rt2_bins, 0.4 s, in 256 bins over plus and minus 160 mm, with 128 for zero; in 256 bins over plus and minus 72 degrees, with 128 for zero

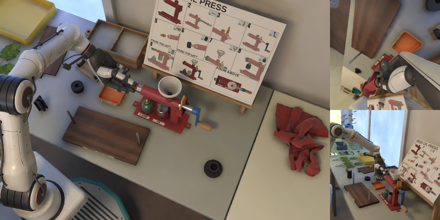R 593 2 156, 23 -97 0, 0 0 -100, 8, tips 21 51 177, 34 78 179, 9 82 178, -14 57 94, -30 56 85. Base. Camera 127 -540 1307, 36 29 -89, 62 -78 0

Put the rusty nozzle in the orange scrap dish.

0 127 130 128 128 128 128 255 129 136 126 127 125 127 128 127 127 128 128 125 128 129 125 128 128 128
